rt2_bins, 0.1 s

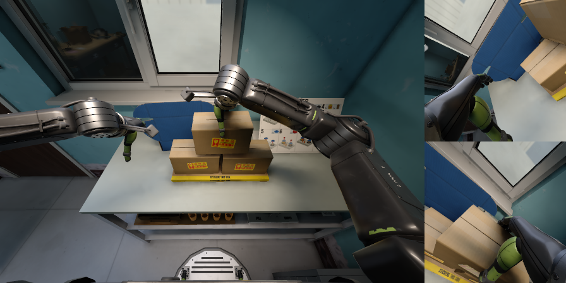R 521 -31 302, 5 -6 -100, 100 3 4, 96, tips 15 -16 120, 21 106 122, 4 102 126, -12 102 122, -28 106 101. L 452 273 262, 3 26 -97, -100 1 -3, 96, tips 15 23 117, 21 -116 117, 4 -118 119, -13 -117 115, -28 -113 96. Base. Head 0 46. Camera 105 2 630, 70 0 -72, 0 -100 0

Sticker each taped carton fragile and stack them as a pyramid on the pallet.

0 128 128 124 128 128 128 14 128 128 128 128 128 128 128 128 128 128 128 128 128 128 128 128 128 128 128 128 128 0 128 128 128 128 128 128 128 128 128 128 128 128 128 128 128 128 128 128 128 128
